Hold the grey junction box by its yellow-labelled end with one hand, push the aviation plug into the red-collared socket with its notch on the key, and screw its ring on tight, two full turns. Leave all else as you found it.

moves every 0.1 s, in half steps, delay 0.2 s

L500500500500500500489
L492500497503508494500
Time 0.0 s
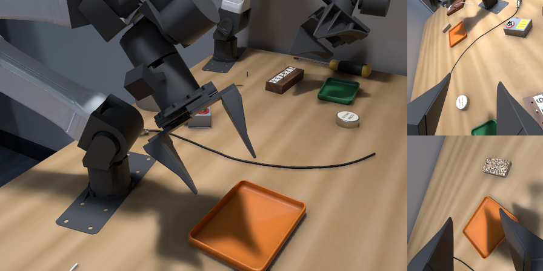C531 R506569345553573457415548476075 L550569450456551426456560567075

L478498496506518485500
L461500490509532473500
L445504486510544461500
L437506487511552455500
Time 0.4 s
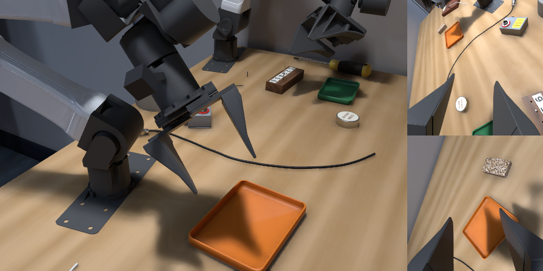C531 R506569345553573457415548476075 L546569449452557433468560573064

L435506489509554455500
L437506491507556454500
L440506494505554454500
L441506492501556452500
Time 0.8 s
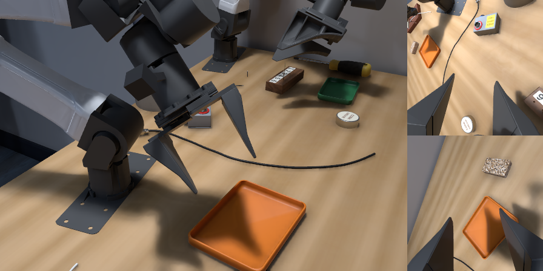C531 R506569345553573457415548476075 L533572447451574455512558581064

L443508486499556454500
L445510484497554453500
L447510484495554455500
L445510484491556455500
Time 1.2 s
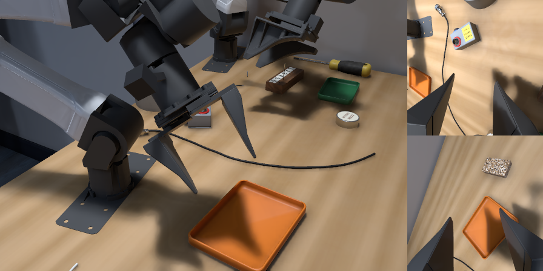C531 R506569345553573457415548476075 L522576445461588472556546569064

L446508482489556455500
L445518484491556455500
L445530490492556457500
L445534488492554459500
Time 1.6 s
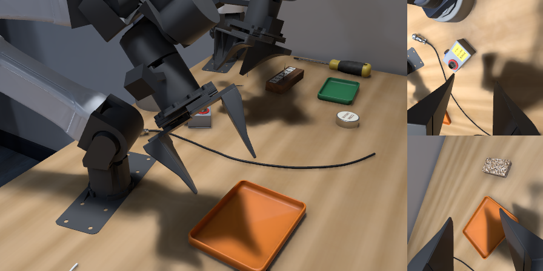C531 R506569345553573457415548476075 L511580443479596481588527540064

L445536486492552461500
L452532493493544467500
L466526496497532476500
L480518500499520486500
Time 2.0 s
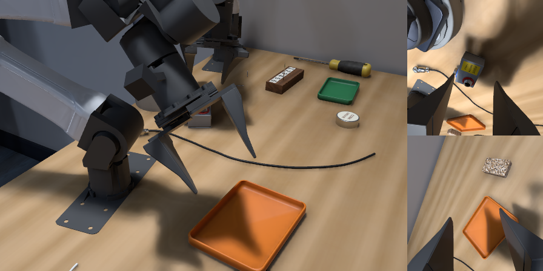C531 R506569345553573457415548476075 L500584441496597477600505507064

L492514501501510492500
hold
hold
L500510500
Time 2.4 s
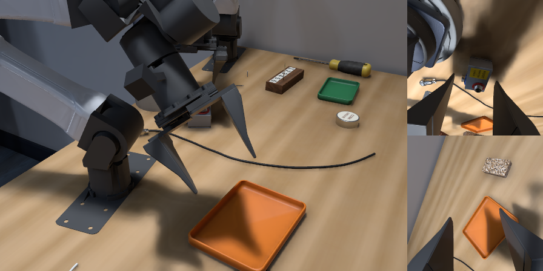C531 R506569345553573457415548476075 L498585441500597477600500500064

L506516497500500496500
L513524495500498496500
L513536493500496496500
L513544493498494496500
L515546494499494494500
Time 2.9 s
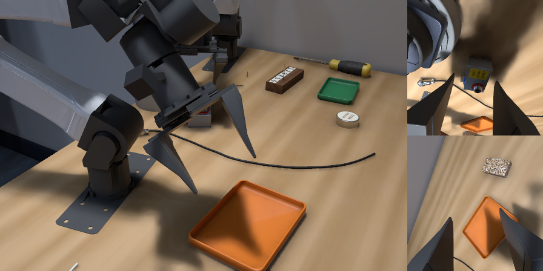C531 R506569345553573457415548476075 L499588440501597476600499501064

L512544497
L510538499500496496500
L510530501
hold
